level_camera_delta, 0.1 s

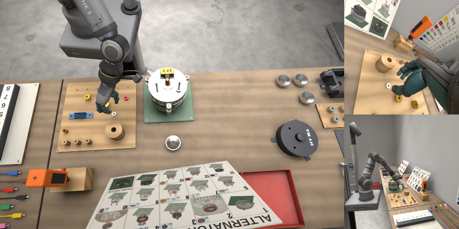R -206 590 250, 0 100 0, -62 0 -78, 26, tips 13 20 104, 20 59 105, 5 59 105. Base. Camera 674, 1 94 35, 100 -1 0

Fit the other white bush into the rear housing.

R486541498500507499501t500500500i500500500m500500500
